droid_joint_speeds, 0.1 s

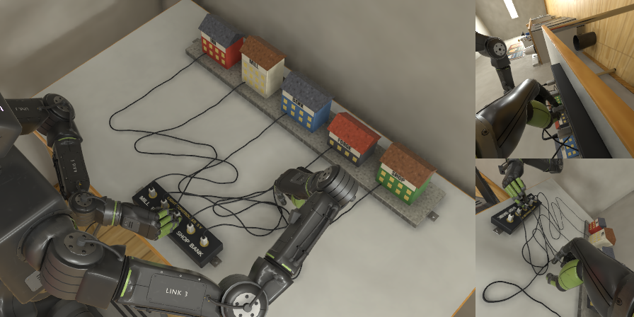R joints 56 48 -34 70 94 -100 -75, 505 -333 138, 2 -1 -100, 0 100 -1, 11, tips 14 28 124, 15 65 126, 6 43 74, -10 40 66, -22 39 59. L joints 47 13 -107 121 -31 -71 10, 321 -123 51, 91 -9 -41, 7 100 -6, 0, tips 12 -37 124, 16 -58 126, 7 -45 63, -10 -43 56, -22 -41 51. Torso joints 346. Base. Camera -48 -746 1337, 39 41 -83, 72 -70 -1

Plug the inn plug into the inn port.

[0.01, 0.00, 0.00, 0.01, 0.00, -0.01, 0.01, 0.89, 0.000, 0.000, 0.000, 0.000, 0.000, 0.000, 0.000, 0.000, 0.000, 0.000, 0.000, 0.000, 0.000, 0.000, 0.000, 0.09, -0.05, -0.03, 0.05, 0.08, -0.09, 0.02, 1.00, -0.016, 0.080, 0.020, -0.012, -0.087, 0.026, 0.000, 0.000, 0.000, 0.000, 0.000, 0.000, 0.000, 0.000, 0.000, -0.005, 0.000, 0.000, 0.00]
